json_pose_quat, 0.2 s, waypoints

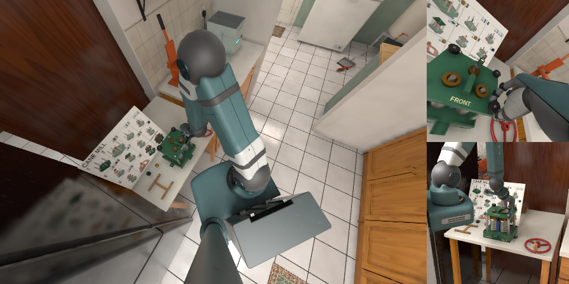R 427 151 184, 0 0 -100, 94 34 0, 2, tips 1 34 125, 27 59 125, 6 45 70. Base. Camera -2 151 929, 41 -15 -90, -35 -94 0
{"arm": {"position": [0.427, 0.151, 0.184], "rotation": [0.001, -0.574, -0.819, 0.000], "gripper": 0.002, "thumb": [0.001, 0.034, 0.125], "index": [0.027, 0.059, 0.125], "middle": [0.006, 0.045, 0.070]}, "base": [0.000, 0.000, 0.000]}

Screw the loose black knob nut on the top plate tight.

{"arm": {"position": [0.428, 0.150, 0.184], "rotation": [0.002, -0.573, -0.819, 0.000], "gripper": 0.000, "thumb": [0.015, 0.043, 0.122], "index": [0.020, 0.051, 0.121], "middle": [0.006, 0.045, 0.069]}}
